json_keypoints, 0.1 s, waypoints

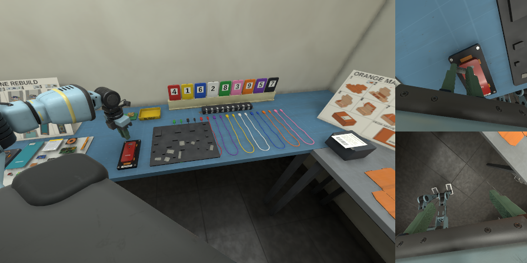R 335 -385 1141, 0 0 -100, 0 -100 0, 110. L 423 584 888, 0 0 -100, -1 -100 0, 20. Base. Head 29 43. Camera 155 38 1379, 64 35 -68, 48 -88 0
{"right": {"points": [334.6, -385.1, 1261.0, 334.8, -320.3, 1140.9, 334.9, -450.3, 1141.2]}, "left": {"points": [423.4, 584.0, 1008.4, 422.8, 564.6, 888.4, 423.1, 604.2, 888.5]}, "base": [0.0, 0.0, 0.000], "head": [0.499, 0.751]}

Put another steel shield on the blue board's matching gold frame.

{"right": {"points": [335.6, -383.6, 1261.0, 335.7, -318.6, 1141.0, 335.8, -448.6, 1141.0]}, "left": {"points": [423.7, 585.2, 1007.5, 423.4, 568.5, 887.3, 423.5, 604.1, 887.7]}, "base": [-0.1, 18.4, 0.024], "head": [0.494, 0.751]}
